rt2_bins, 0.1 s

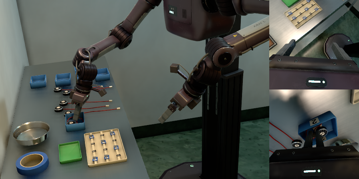R 580 -141 33, 33 -8 -94, 62 77 15, 9. L 394 299 184, 26 -56 -79, -91 -42 1, 110. Base. Camera 1037 1222 792, -44 -80 -42, -86 51 -7

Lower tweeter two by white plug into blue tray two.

0 128 128 129 129 127 128 211 128 128 128 128 128 128 0 128 128 128
